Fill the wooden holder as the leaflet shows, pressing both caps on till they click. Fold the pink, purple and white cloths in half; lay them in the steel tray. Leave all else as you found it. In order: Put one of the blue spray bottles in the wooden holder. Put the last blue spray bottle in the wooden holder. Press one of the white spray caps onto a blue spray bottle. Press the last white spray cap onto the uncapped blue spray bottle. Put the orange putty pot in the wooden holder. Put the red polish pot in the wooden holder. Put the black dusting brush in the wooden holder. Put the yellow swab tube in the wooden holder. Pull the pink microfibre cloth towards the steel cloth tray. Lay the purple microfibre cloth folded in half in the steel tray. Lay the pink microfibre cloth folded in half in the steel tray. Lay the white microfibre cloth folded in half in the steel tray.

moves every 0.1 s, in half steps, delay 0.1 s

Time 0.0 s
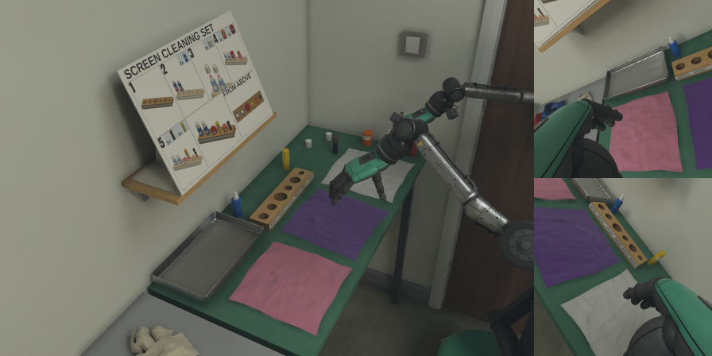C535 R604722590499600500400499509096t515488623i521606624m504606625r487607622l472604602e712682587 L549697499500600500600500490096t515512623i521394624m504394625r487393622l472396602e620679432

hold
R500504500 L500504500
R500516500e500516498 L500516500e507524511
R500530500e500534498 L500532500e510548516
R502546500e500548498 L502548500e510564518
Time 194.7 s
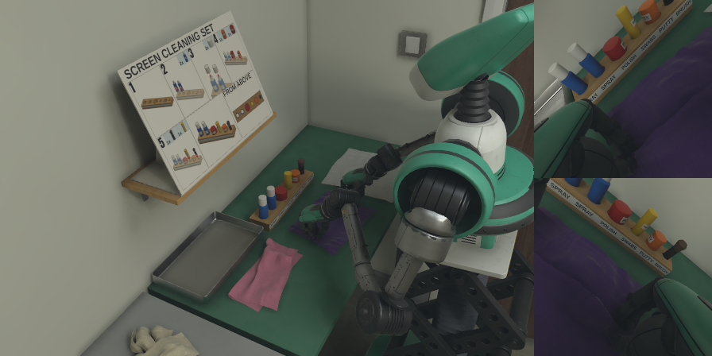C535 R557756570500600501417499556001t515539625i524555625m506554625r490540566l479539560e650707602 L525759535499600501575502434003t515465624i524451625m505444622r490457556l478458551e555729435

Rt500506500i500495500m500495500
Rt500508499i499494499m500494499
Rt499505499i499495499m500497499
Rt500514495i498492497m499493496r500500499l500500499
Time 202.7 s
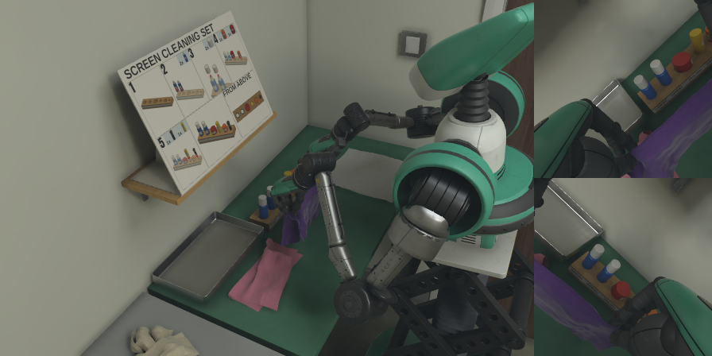C535 R529721558503600499407503538000t515539626i525552626m507552627r490543556l478541551e610706599 L505722517502600498579497439000t516462624i525450626m506445623r490457556l478458551e543724438

R459498456500500502500e446500474 L458498454
R458498454e448496471 L458498452
R456498453 L456500453
R456498453500500502500 L454498453500500502500
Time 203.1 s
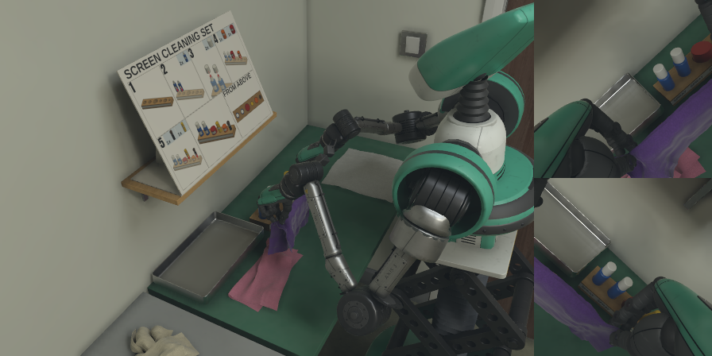C535 R520721548502600500407502538000t515539626i525552626m507552627r490543556l478541551e599706592 L496722507501600499579498439000t516462624i525450626m506445623r490457556l478458551e544723430

R456500453 L456500455
R456500455501500504500 L457498457500500502500
R457498459 L457498459
R458500463e460480477 L456500461500500502500
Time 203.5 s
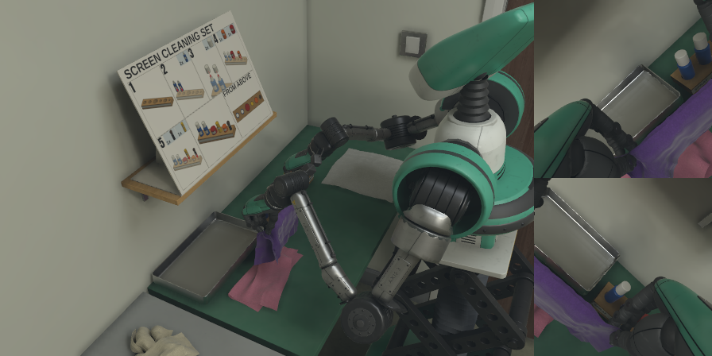C535 R511721539501600500407501538000t515539626i525552626m507552627r490543556l478541551e590705584 L487722498500600499579499438000t516462624i525450626m506445623r490457556l478458551e544721425

R457500467e460470487 L457502465
R458502469501500504500e465474482 L458502469502500501500
R456504469e471484472 L456502469503500503500
R456504469501500504500 L456504469
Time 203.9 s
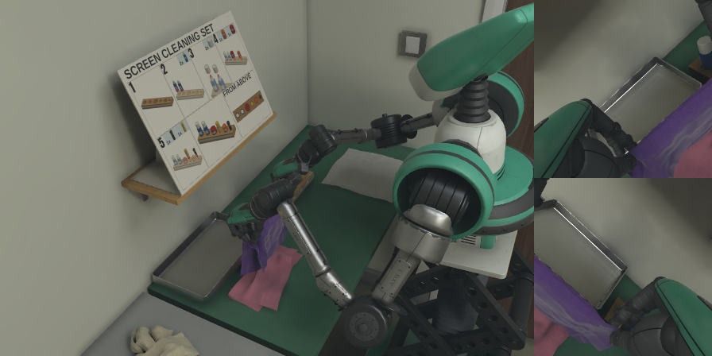C535 R503721533500600501407500538000t515539626i525552626m507552627r490543556l478541551e583701582 L479722492500600500579500438000t516462624i525450626m506445623r490457556l478458551e544720423

R456508471501500504500 L456508471501500504500
R457510475501500504500 L457508475
R459510481501500504500 L459510481503500503500
R464508486 L462510486
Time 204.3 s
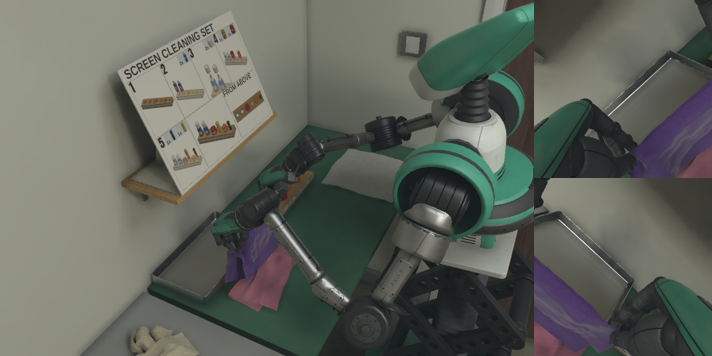C535 R493723526498600502407497538000t515539626i525552626m507552627r490543556l478541551e577698573 L469724485498600501579503438000t516462624i525450626m506445623r490457556l478458551e543718421

R470510495501500504500 L470510495
R475510500 L475508500501500504500
R479510505501500504500 L479508505
R481508508501500504500 L481508508503500503500
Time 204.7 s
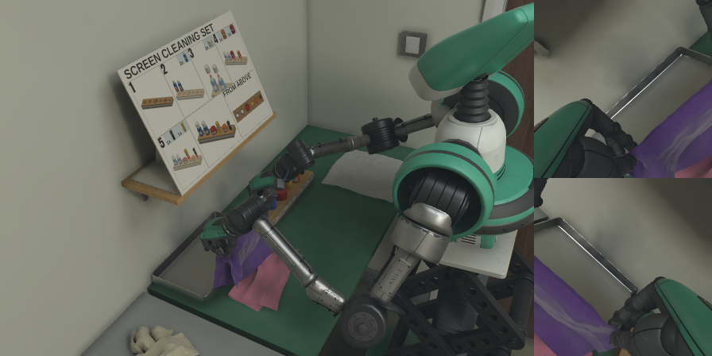C535 R487725525496600502407496538000t515539626i525552626m507552627r490543556l478541551e575698570 L463726484496600503579505438000t516462624i525450626m506445623r490457556l478458551e542718422

R484508510501500504500 L484508510
R486508510501500504500 L486510510503500503500
R488508509501500504500 L486508510
R490508509 L489508507
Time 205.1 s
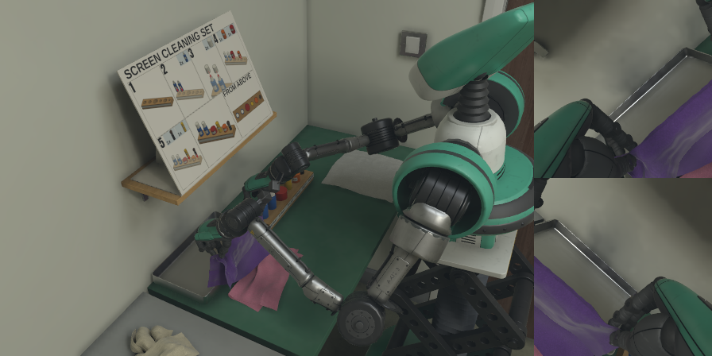C535 R483727527494600503408493538000t515539626i525552626m507552627r490543556l478541551e575698570 L459728486494600504578508438000t516462624i525450626m506445623r490457556l478458551e541718424

R489506507500500502500 L489506507500500502500
R491506504 L491506506
R495504503500500502500 L495502503502500501500
hold
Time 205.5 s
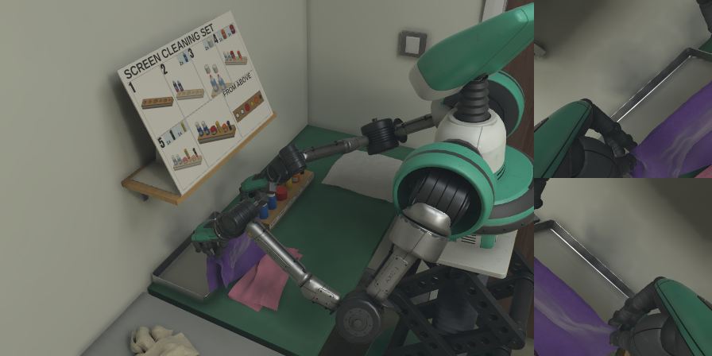C535 R481728528493600503408492538000t515539626i525552626m507552627r490543556l478541551e575698569 L457729487493600505578508438000t516462624i525450626m506445623r490457556l478458551e540718425

hold
hold
hold
hold
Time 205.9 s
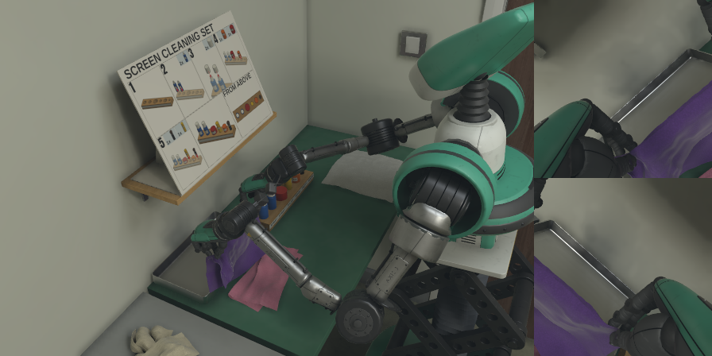C535 R481729529492600503408491537000t515539626i525552626m507552627r490543556l478541551e575698569 L457729487493600506578509439000t516462624i525450626m506445623r490457556l478458551e540718425

hold
hold
hold
R495498503500500502500 L495500503
R487498507501500504500 L488500509500500502500
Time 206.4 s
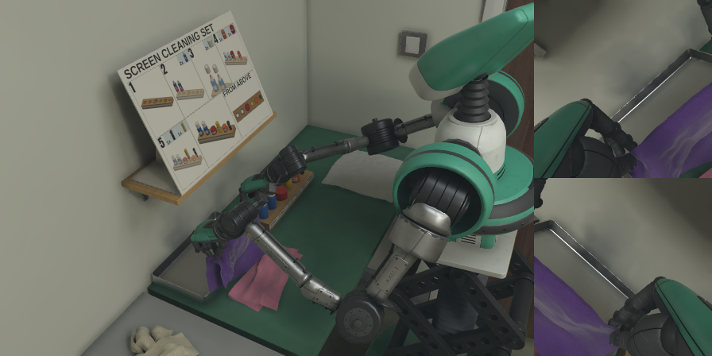C535 R481729529492600503408491537000t515539626i525552626m507552627r490543556l478541551e575698570 L457729487493600506578509439000t516462624i525450626m506445623r490457556l478458551e540718425

R480498511501500506500 L480500513503500503500
R477500514503500505500e495490503 L477500516505500505500
R473500517504500507500e492480508 L473498517506498507500
R469500518504500507500e490474511 L471500517506498509500
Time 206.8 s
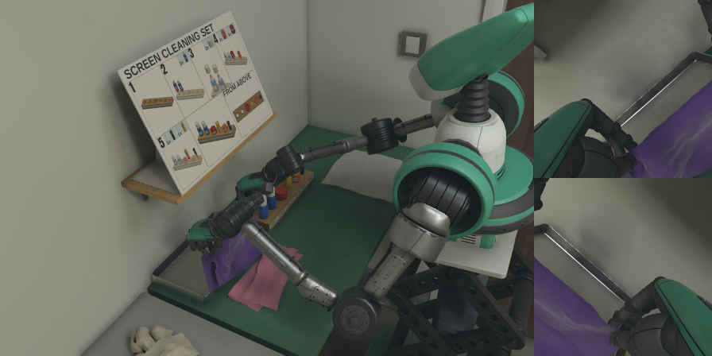C535 R476728531488599505408487537000t515539626i525552626m507552627r490543556l478541551e574696570 L452730490490599508578513439000t516462624i525450626m506445623r490457556l478458551e538718428

R466498520502500510500e491478506 L465498518506500509500
R466500520502500510500e491480504 L464500521506500509500
R462500523505500511500e491474504 L460500524506500509500
R460502524505500513500e490472502 L460502524509500510500
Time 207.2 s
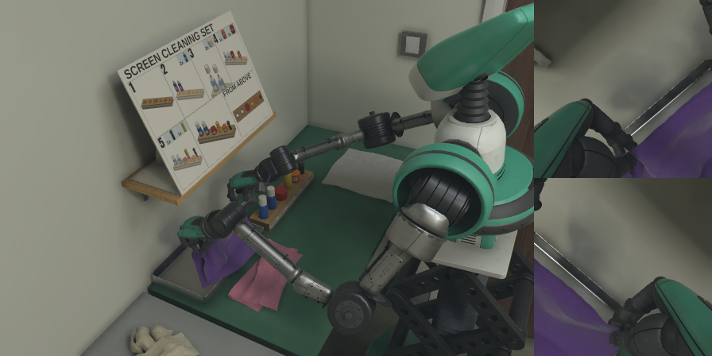C535 R469729535482598507409481537000t515539626i525552626m507552627r490543556l478541551e571690571 L445729494484598512578520440000t516462624i525450626m506445623r490457556l478458551e535718432

R460502524505500513500e489472498 L460502524509500512500
R460504524505500513500e489474496 L460504524509500512500
R462504523505500513500e490478494 L462506523509500512500
R466506520505500513500e493490489 L466508520509500510500
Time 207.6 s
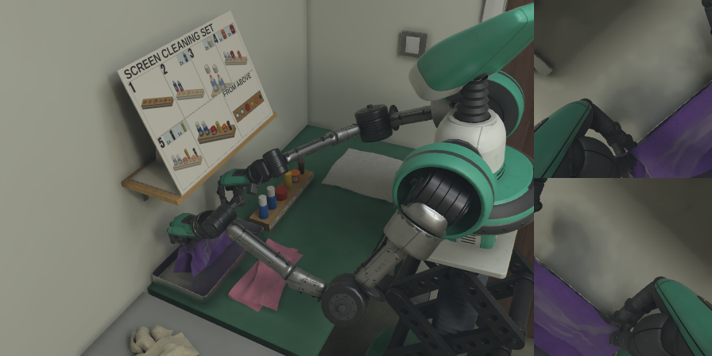C535 R460729540473596511411471536000t515539626i525552626m507552627r490543556l478541551e569685570 L436730499477596518576529441000t516462624i525450626m506445623r490457556l478458551e533717437

R469508518505500511500e494498485 L469508518506500509500
R475512514502500510500e496502482 L475510514506500507500
R480512513502500508500e496504484 L478510513506500507500
R484512510501500506500 L482510510
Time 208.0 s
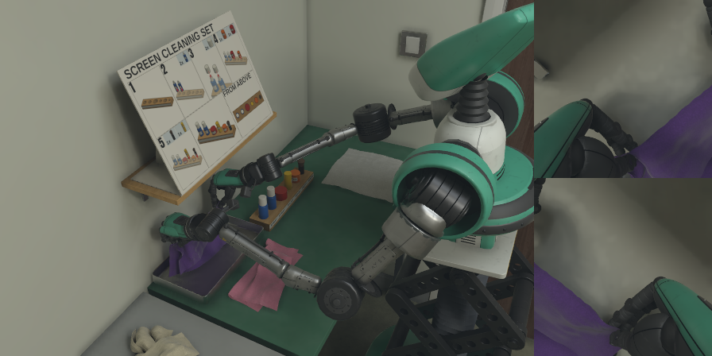C535 R453731544466593513414464535000t515539626i525552626m507552627r490543556l478541551e568685566 L430732503472593522574536443000t516462624i525450626m506445623r490457556l478458551e532716440

R488514509503500503500 L487512507501498504500
R490510509503500503500 L489508507501498504500
R495504503 L495506503
hold
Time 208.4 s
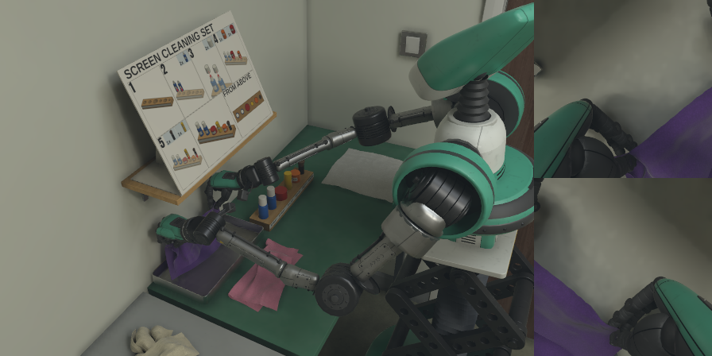C535 R451734546464592515414461534000t515539626i525552626m507552627r490543556l478541551e567686564 L427735505469592523573538444000t516462624i525450626m506445623r490457556l478458551e531716442

R500498500
hold
hold
hold
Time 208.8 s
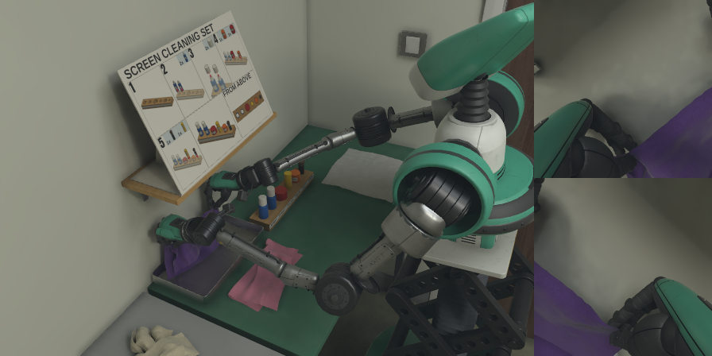C535 R451733546464592515415461534000t515539626i525552626m507552627r490543556l478541551e567686564 L427735505469592523573539444000t516462624i525450626m506445623r490457556l478458551e532716442

hold
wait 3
R504492499 L504492499
R505486497498500499500 L508486498500502498500
R509480494497500497500 L511480495
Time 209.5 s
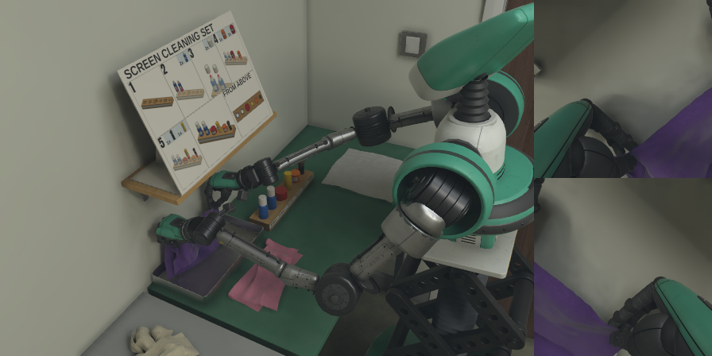C535 R451732546464592514414461534000t515539626i525552626m507552627r490543556l478541551e568685565 L427734504470592523573538444000t516462624i525450626m506445623r490457556l478458551e532716442

R514478490 L513480493500502498500
R518480490499500496500 L518480490497500497500
R522482489499500494500 L523482486497500495500
R527484483496500493500 L529484483496500493500
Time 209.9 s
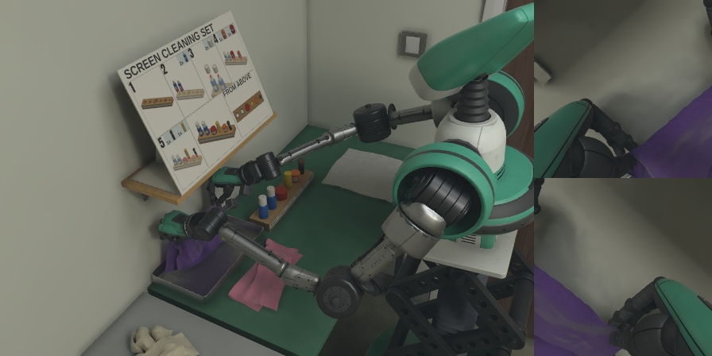C535 R455728543467593513413464535000t515539626i525552626m507552627r490543556l478541551e568684568 L431730503472593522574536443000t516462624i525450626m506445623r490457556l478458551e532716439

R533486482496500493500e504486524 L532488480496500493500
R536490479496500491500 L534490480494500493500
R536492479498500490500 L536494479494500493500
R534496480496500491500 L534496480494500491500
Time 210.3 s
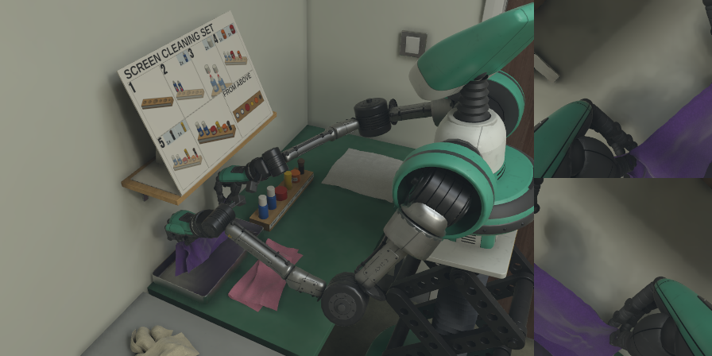C535 R462726539472595511411470536000t515539626i525552626m507552627r490543556l478541551e569683572 L438728498476595519575530442000t516462624i525450626m506445623r490457556l478458551e535717434

R533500482496500491500 L532498480494502491500
R527500483496500491500 L529500483494502491500
R525500484498500490500 L525502486494500493500
R520500487498500492500 L520502489495500495500
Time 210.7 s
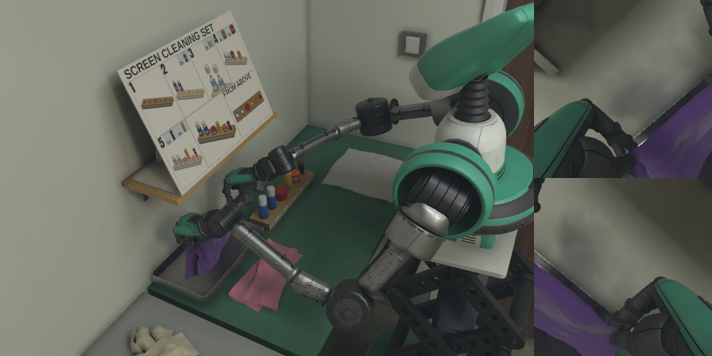C535 R467726536478597508410476537000t515539626i525552626m507552627r490543556l478541551e570683574 L444728495481597516576524440000t516462624i525450626m506445623r490457556l478458551e536718431

R516502490 L516502490497500495500
hold
R504500499500500498500
hold
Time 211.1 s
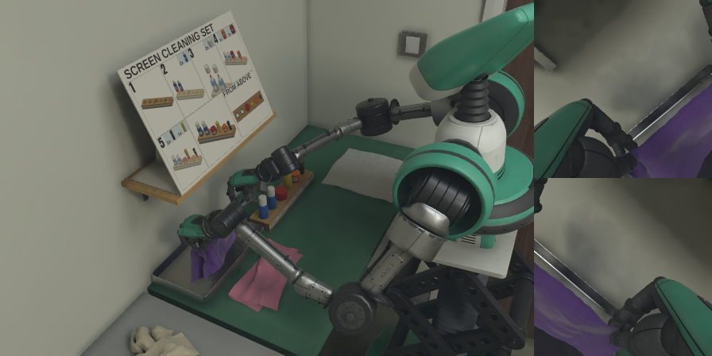C535 R470727534480598508409479537000t515539626i525552626m507552627r490543556l478541551e571684575 L446728493484598514577521440000t516462624i525450626m506445623r490457556l478458551e537718429

hold
hold
hold
hold
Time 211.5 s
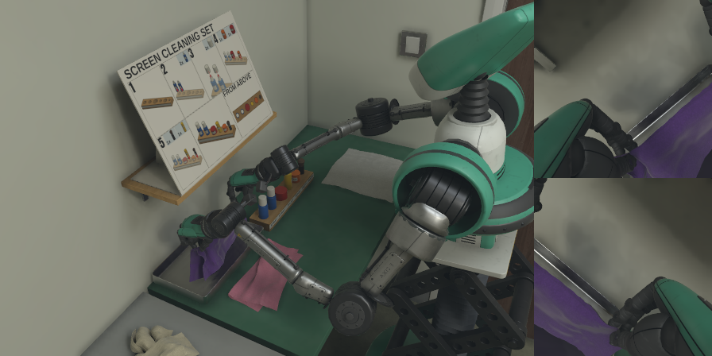C535 R470727534481598508409479537000t515539626i525552626m507552627r490543556l478541551e571684574 L446728493484598514577521440000t516462624i525450626m506445623r490457556l478458551e537718430

hold
L502498500
R503498497 L505498497498500500500
R507496496500500498500 L509496496
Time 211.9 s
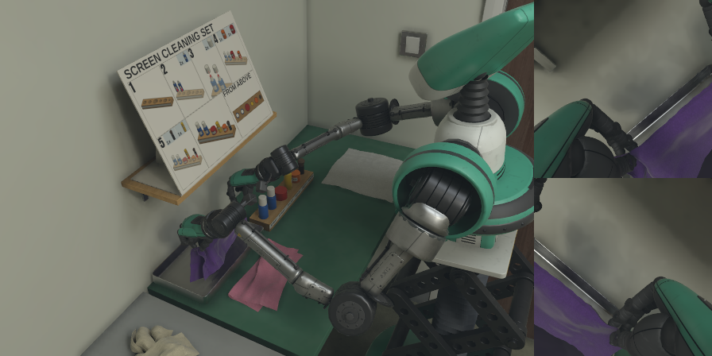C535 R470727534481598508409479537000t515539626i525552626m507552627r490543556l478541551e571684574 L447728493484598514577521440000t516462624i525450626m506445623r490457556l478458551e537718430

R513494493 L511494493498500499500
R515492492497500497500e500492508 L515494492497500497500
R516494490 L516494490497500497500
R518494490499500496500 L518494490497500497500
